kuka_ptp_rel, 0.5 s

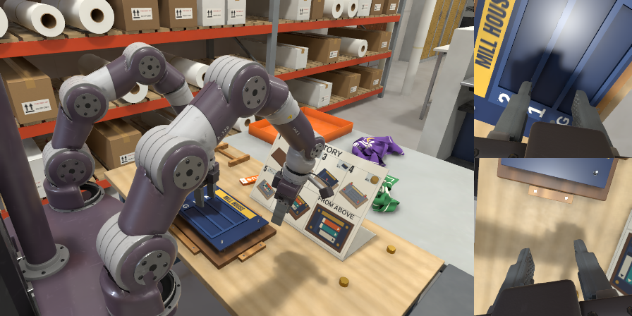R joints 0 29 12 94 13 50 -122, 468 -153 182, -8 18 -98, 92 39 0, 50. L joints -9 23 30 100 1 26 -66, 421 131 97, 1 -1 -100, -96 -27 -1, 50. Torso joints 729. Base. Camera -77 -593 714, 58 67 -47, 76 -65 2

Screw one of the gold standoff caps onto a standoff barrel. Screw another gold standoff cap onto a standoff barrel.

R: PTP_REL {A1 8.38, A2 12.58, A3 -1.23, A4 -13.21, A5 -8.04, A6 0.53, A7 -18.87}
L: PTP_REL {A1 14.11, A2 -1.21, A3 0.19, A4 1.12, A5 0.09, A6 0.18, A7 6.54}
